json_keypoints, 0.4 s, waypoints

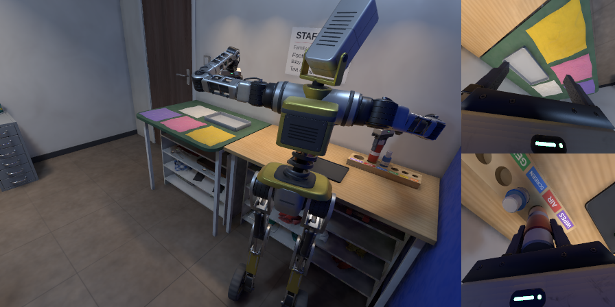R 523 -350 926, 0 0 -100, -74 67 0, 47. L 409 520 1143, 27 15 -95, -50 87 0, 110. Base. Camera -879 -68 1451, 81 35 -47, 42 -90 6
{"right": {"points": [523.6, -349.7, 1046.0, 548.1, -372.3, 925.9, 498.3, -327.1, 926.1]}, "left": {"points": [376.6, 501.2, 1257.2, 376.5, 576.0, 1143.1, 440.9, 463.1, 1143.1]}, "base": [0.0, 0.0, 0.000]}

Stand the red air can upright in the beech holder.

{"right": {"points": [524.7, -349.1, 1044.2, 548.1, -370.6, 924.2, 501.0, -327.8, 924.3]}, "left": {"points": [376.4, 501.3, 1257.2, 376.4, 576.1, 1143.1, 440.8, 463.1, 1143.1]}, "base": [-0.2, 0.0, 0.000]}
